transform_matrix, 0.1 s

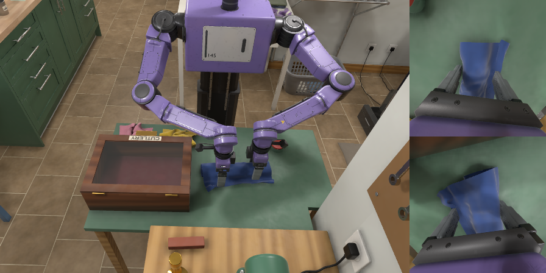R 496 -18 16, 0 0 -100, -100 0 0, 90. L 479 117 27, 1 -1 -100, 100 -1 1, 71. Base. Camera 1150 -117 931, -68 3 -73, 0 100 4
right matrix: -0.004 -1.000 0.001 0.496 -1.000 0.004 0.002 -0.018 -0.002 -0.001 -1.000 0.016; gripper: 0.090
left matrix: 0.007 1.000 0.008 0.479 1.000 -0.007 -0.006 0.117 -0.006 0.008 -1.000 0.027; gripper: 0.071
base: 0.000 0.000 0.000

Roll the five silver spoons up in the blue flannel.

left matrix: 0.006 1.000 0.008 0.479 1.000 -0.006 -0.007 0.117 -0.006 0.008 -1.000 0.025; gripper: 0.070
base: 0.000 0.000 0.001
